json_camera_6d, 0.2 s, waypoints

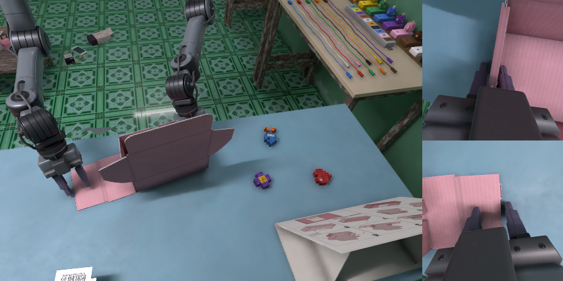R -389 132 787, 18 81 55, -87 40 -30, 44. L -40 14 898, 25 82 51, -91 38 -17, 23. Base. Camera 748, 6 -61 -79
{"right": {"position": [-0.389, 0.132, 0.787], "rotation": [0.466, 0.422, -0.778, -0.866, 0.398, -0.303], "gripper": 0.044}, "left": {"position": [-0.040, 0.014, 0.898], "rotation": [0.328, 0.420, -0.846, -0.911, 0.378, -0.165], "gripper": 0.023}, "base": [0.000, 0.000, 0.000]}

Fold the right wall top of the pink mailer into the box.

{"right": {"position": [-0.393, 0.132, 0.792], "rotation": [0.390, 0.434, -0.812, -0.903, 0.353, -0.246], "gripper": 0.044}, "left": {"position": [-0.043, 0.020, 0.911], "rotation": [0.322, 0.399, -0.859, -0.903, 0.403, -0.151], "gripper": 0.022}, "base": [0.000, 0.000, 0.000]}
